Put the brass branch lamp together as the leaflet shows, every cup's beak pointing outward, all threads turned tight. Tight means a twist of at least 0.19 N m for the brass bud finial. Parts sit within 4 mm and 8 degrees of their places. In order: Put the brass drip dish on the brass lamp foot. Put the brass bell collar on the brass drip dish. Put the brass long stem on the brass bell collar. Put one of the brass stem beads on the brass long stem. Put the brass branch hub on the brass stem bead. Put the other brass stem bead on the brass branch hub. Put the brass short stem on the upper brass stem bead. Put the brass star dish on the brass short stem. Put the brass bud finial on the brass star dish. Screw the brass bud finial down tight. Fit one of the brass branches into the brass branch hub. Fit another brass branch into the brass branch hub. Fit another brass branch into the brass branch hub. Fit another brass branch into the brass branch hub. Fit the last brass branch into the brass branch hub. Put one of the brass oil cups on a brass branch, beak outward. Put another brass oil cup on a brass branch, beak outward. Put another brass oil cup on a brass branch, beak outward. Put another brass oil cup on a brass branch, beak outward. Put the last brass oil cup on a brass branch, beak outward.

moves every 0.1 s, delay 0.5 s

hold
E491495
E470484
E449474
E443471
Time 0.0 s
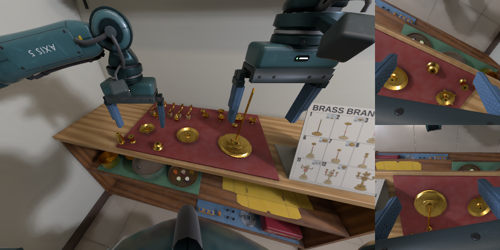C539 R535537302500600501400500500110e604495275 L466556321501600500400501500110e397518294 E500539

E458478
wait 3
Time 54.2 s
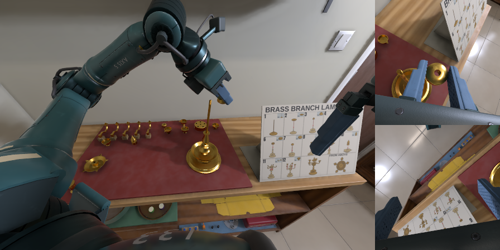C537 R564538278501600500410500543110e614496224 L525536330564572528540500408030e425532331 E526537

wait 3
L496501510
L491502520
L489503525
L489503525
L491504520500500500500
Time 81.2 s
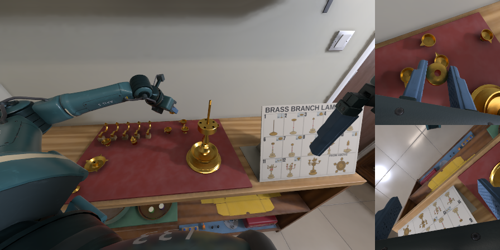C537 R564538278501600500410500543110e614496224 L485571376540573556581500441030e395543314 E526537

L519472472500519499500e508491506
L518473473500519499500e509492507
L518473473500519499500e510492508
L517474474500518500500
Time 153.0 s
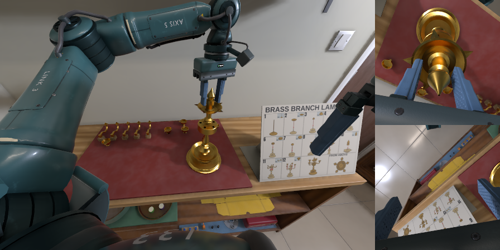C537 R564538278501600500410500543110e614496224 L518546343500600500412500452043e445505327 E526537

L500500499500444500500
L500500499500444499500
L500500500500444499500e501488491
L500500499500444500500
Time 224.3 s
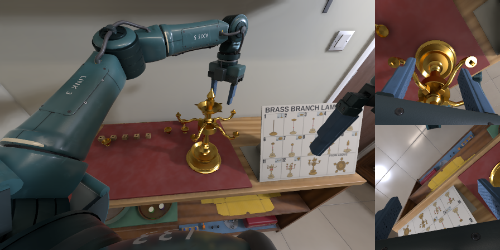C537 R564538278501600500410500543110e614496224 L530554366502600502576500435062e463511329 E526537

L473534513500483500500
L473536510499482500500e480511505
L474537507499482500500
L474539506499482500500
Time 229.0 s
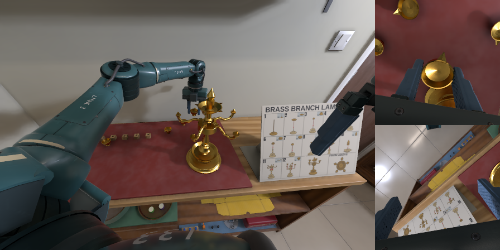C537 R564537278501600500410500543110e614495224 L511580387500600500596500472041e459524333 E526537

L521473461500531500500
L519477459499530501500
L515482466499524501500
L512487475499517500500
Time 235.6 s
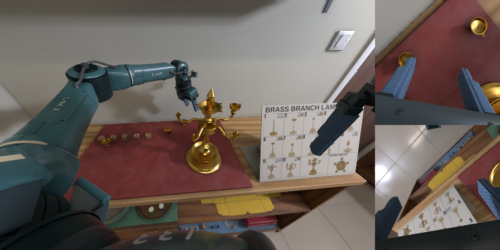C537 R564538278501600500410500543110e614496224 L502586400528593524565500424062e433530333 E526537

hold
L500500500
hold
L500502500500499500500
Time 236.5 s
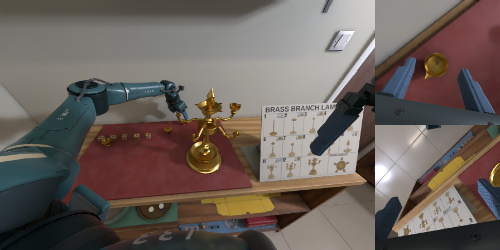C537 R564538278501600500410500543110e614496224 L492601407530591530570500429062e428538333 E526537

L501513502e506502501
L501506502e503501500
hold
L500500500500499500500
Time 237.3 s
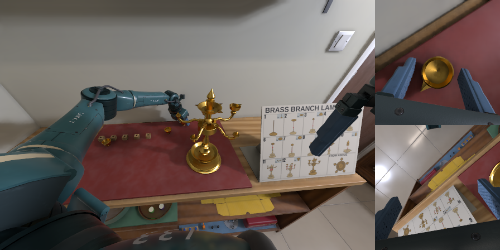C537 R564537278501600500410500543110e614496224 L494614409527591532576500436062e433543334 E526537

L500500500500500500460
L501500500500500500460
L500500500500500500460
hold
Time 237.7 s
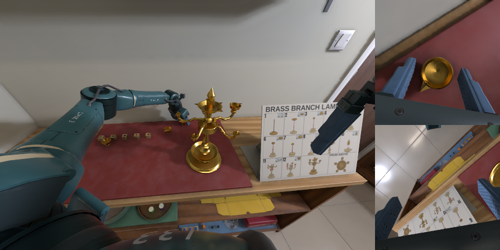C537 R564537278501600500410500543110e614495224 L494613409527591533577500436062e433543334 E526537

hold
hold
L500491500
L500482499500501500500
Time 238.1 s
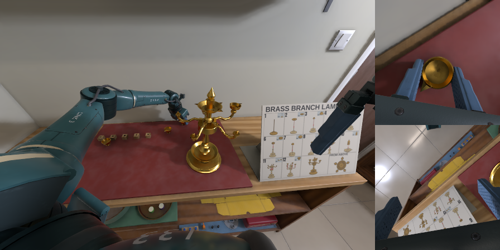C537 R564537278501600500410500543110e614495224 L494613409527591533577500436040e433543334 E526537

L499472494500503500500
L498466487500504500500
L495461479500505499500
L494459472500507499500
L493460468500507499500e469481486
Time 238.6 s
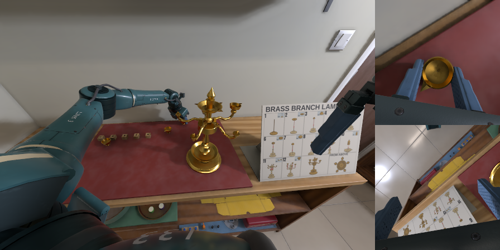C537 R564537278501600500410500543110e614495224 L493610409527591533577500436040e432541334 E526537

L492462466500507500500e471482485
L492463465500508500500
L492463464499509499500
L492464463499509499500
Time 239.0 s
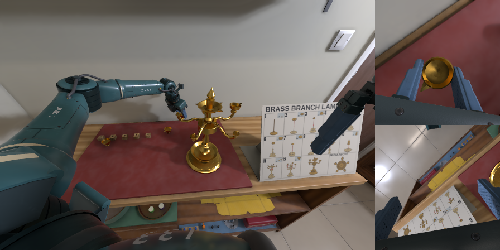C537 R564537278501600500410500543110e614495224 L492593400530590531571500430040e421533330 E526537

L492464462499509500500
L492465461499510501500
L493466461499511501500
L495470458499512501500
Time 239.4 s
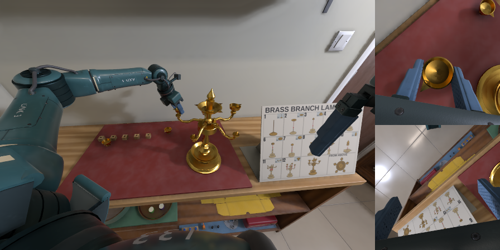C537 R564538278501600500410500543110e614496224 L488577385534590528563500422040e409528323 E526537

L498474455499512501500
L501480452499511500500e490496489
L504486452498509500500
L504491460499506501500
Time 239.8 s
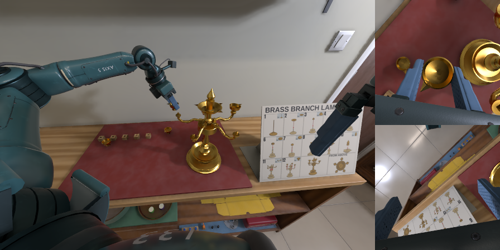C537 R564538278501600500410500543110e614496224 L485563370537590523552501415040e402526318 E526537

L504495471499504500500
L503499484
L501500495499501500500
hold
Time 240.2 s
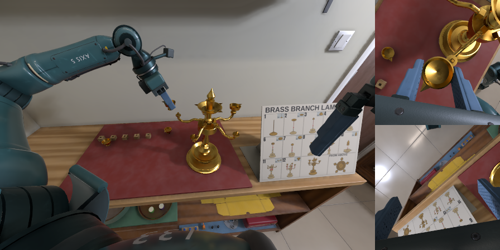C537 R564538278501600500410500543110e614496224 L484552348540590516536501407040e395525312 E526537

hold
hold
hold
hold
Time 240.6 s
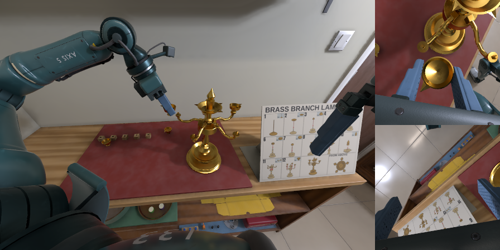C537 R564538278501600500410500543110e614496224 L485550340540590514533500406040e394525311 E526537

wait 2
L505500507
L509501514
L511503517
L510503517
L508504514
L506504510
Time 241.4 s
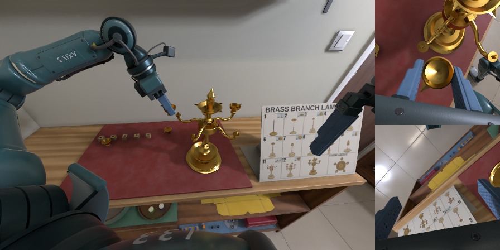C537 R564538278501600500410500543110e614496224 L486550341540591514532500405040e395524312 E526537

L503504505
L501505502
L500505500
L499504500
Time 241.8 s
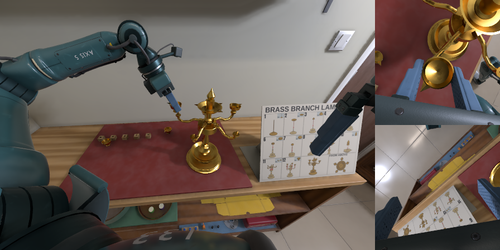C537 R564538278501600500410500543110e614496224 L490552347540591513532500405040e399523315 E526537

L500504500
L500504500
hold
hold
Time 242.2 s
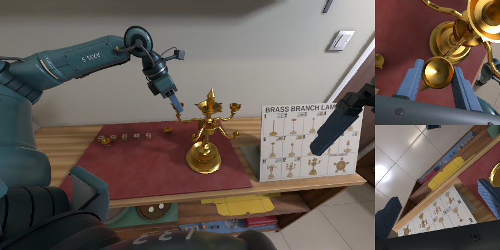C537 R564538278501600500410500543110e614496224 L491554350540591514532500405040e400524316 E526537

hold
L501503499
L501506499
L500505500
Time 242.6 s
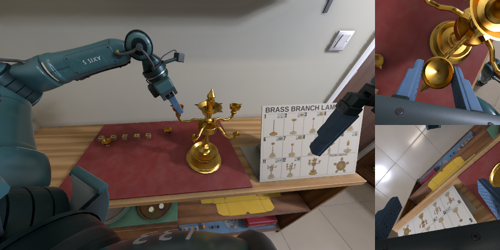C537 R564538278501600500410500543110e614496224 L491556350540591514532500405040e400524316 E526537

hold
hold
L501502500500500500518
hold
hold
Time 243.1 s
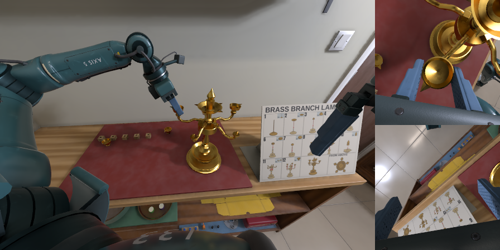C537 R564538278501600500410500543110e614496224 L491557350540591514532500405040e400525316 E526537

hold
hold
hold
L495494498e497496496
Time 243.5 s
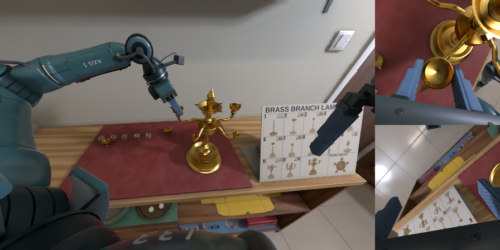C537 R564538278501600500410500543110e614496224 L491558350540590514532500405050e400525316 E526537

L490487496
L486484495
L484485496
L480492500500498500500
L476503505500496500504
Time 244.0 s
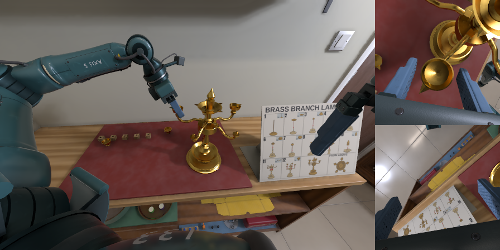C537 R564538278501600500410500543110e614496224 L491558350540590514532500405058e400525316 E526537

L473519513500497501500
L473532520500497501500
L478540525499497500500
L484542528
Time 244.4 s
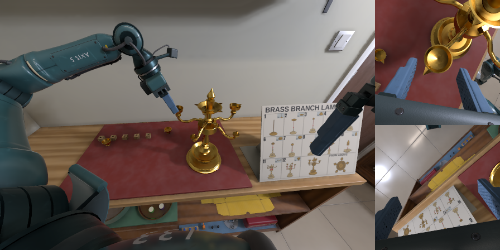C537 R564538278501600500410500543110e614496224 L486552348540590514532500405058e396524313 E526537

L491542531500498500500
L495541533
L498541534501498500500e512499513
L500540535501498500500e515499516
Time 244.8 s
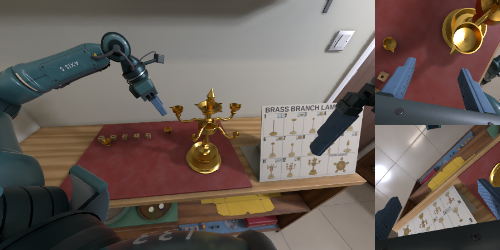C537 R564538278501600500410500543110e614496224 L474559353539591516537501407062e390531307 E526537

L502539536501498500500
L503538534501498500500
L502531528501498500500
L501522521
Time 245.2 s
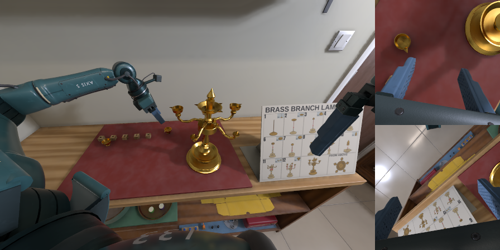C537 R564538278501600501410500543110e614496224 L469577367539591516540499408062e390535308 E526537

L501511511
L501503503500499500500
hold
hold
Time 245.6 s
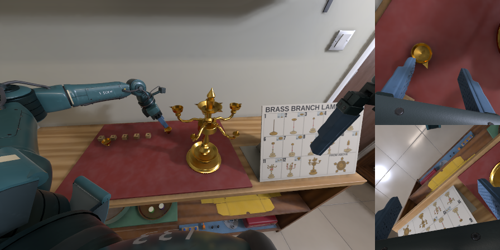C537 R564537278501600500410500543110e614495223 L470597383538591518542500409062e400536318 E526537

L502509502
L503519504
L504522504
L504520503
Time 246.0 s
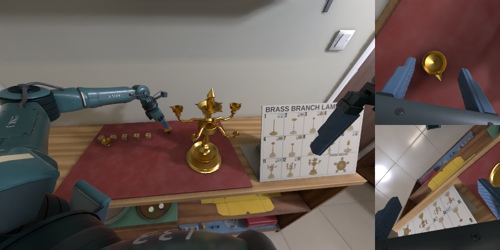C537 R564537278501600500410500543110e614495224 L470601387538591518544500410062e402537320 E526537

L503517502
L501513501
L501507500
hold
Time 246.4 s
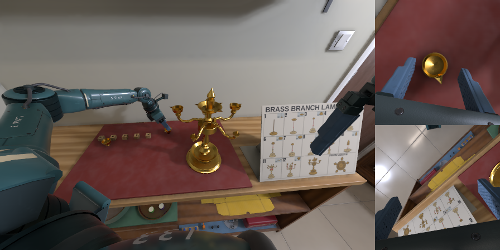C537 R564537278501600500410500543110e614495224 L471606388538591518544500410062e404539321 E526537

hold
L500500500
L500500500500501500460
L500500500500501500460
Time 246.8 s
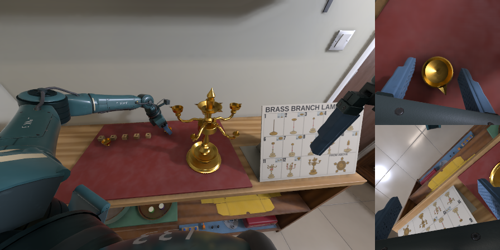C537 R564537278501600500410500543110e614495224 L472613389538591518544500410062e406540322 E526537

L500500500500500500460
L500500500500500500460
L500500500500500500460
L500500500500500500490
L500500500500500500490
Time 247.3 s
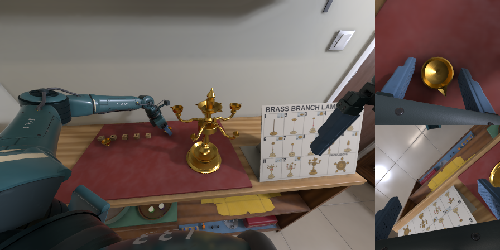C537 R564537278501600500410500543110e614495224 L472613389538591518543500410056e406541323 E526537

L500500500500500500490
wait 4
L500492500
L500483499
L502478491
L504476480
L505472471501499499500e481490485
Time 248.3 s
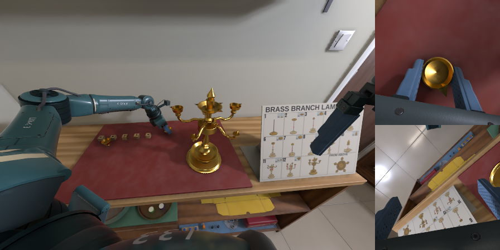C537 R564537278501600500410500543110e614495224 L472613389538591518543500410040e406541323 E526537

L507468464501499498500e479491482
L508466461500500498500e481492482
L509467460
L509467460499500499500
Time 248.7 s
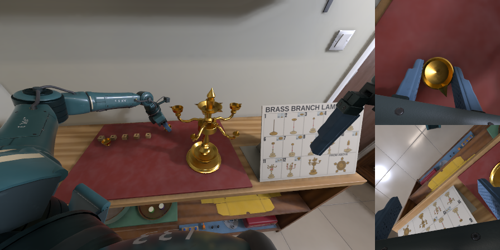C537 R564537278501600500410500543110e614495224 L473606386538591518543500410040e402538320 E526537

L510467460500500499500
L510467460
L511467461
L513468461499500500500
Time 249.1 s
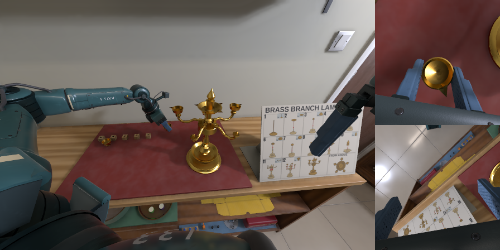C537 R564538278501600500410500543110e614496224 L475592371540590520544501410040e394535312 E526537

L514469460
L515470460499500501500
L517471461499500502500
L519472461499500502500e515476511
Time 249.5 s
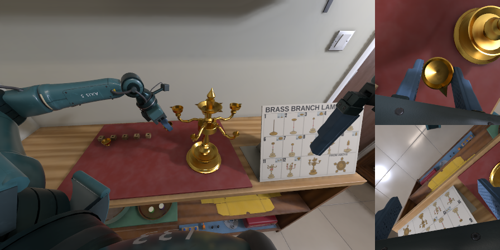C537 R564537278501600500410500543110e614495224 L479579355540589521544501410040e390534308 E526537

L520473460e518472510
L520473461499499501500e521470510
L519475463e523470509
L517479470e520474506
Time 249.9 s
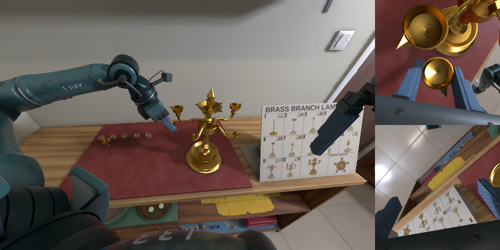C537 R564537278501600500410500543110e614495224 L485565338540589521545501411040e391530308 E526537

L512485479499500500500e515481503
L506492489
hold
hold
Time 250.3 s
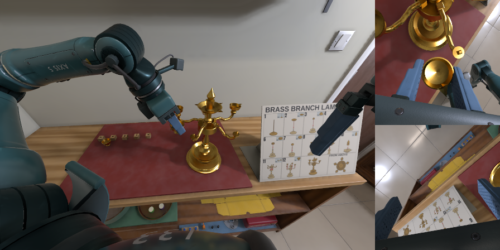C537 R564538278501600500410500543110e614495224 L493553320538590521546501411040e399519313 E526537

hold
hold
hold
hold
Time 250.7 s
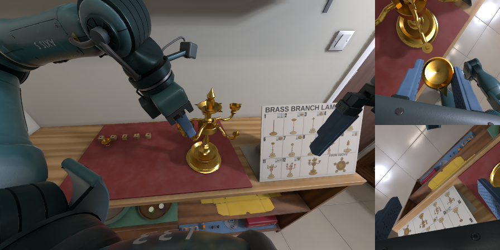C537 R564538278501600500410500543110e614496224 L499546310537591520546501411040e405510314 E526537

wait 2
L504502507
L508504514500501500500
L510507517
L510509517500501500500
L508510513
L506511509
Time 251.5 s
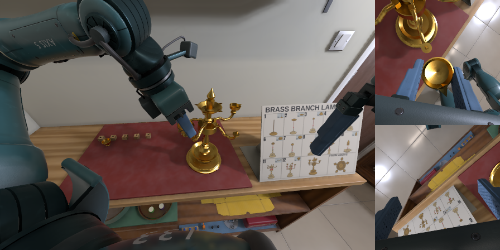C537 R564538278501600500410500543110e614495224 L499546311538590520546500411040e406510315 E526537

L503509504
L501506501
L500505500
L499505500
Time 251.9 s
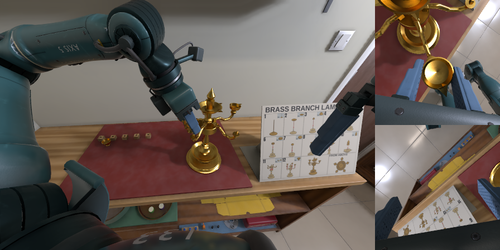C537 R564538278501600500410500543110e614495224 L503550318538591519545500411040e409512318 E526537

L499504500
L500503500
L500503500
L500502500
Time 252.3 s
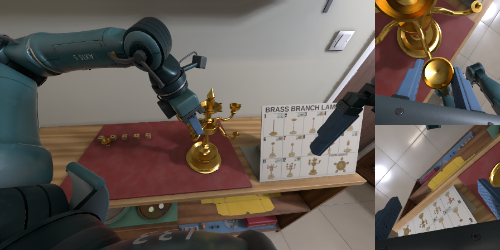C537 R564538278501600500410500543110e614495224 L505554320538591519545500411040e409513319 E526537

hold
hold
L501503500
L501506500
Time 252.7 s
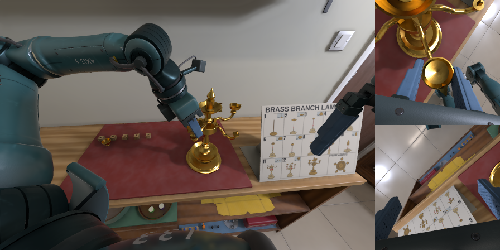C537 R564538278501600501410500543110e614496224 L504555320538591519545500411040e409514319 E526537

L500505501
hold
L500501501
hold
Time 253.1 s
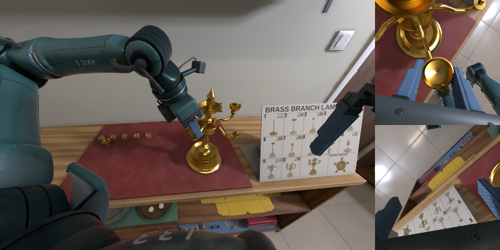C537 R564538278501600500410500543110e614495224 L505556320538591519545500411040e409514319 E526537

L500501501500500500518
hold
hold
hold
hold
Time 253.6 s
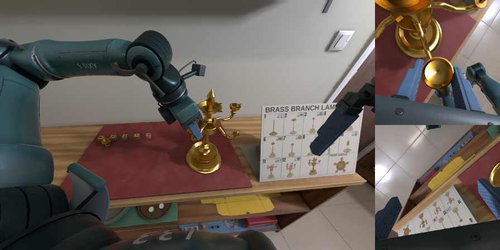C537 R564538278501600501410500543110e614496224 L505557320538591519545500411040e409515319 E526537

hold
L496494498
L491488495e491496492
L487485493
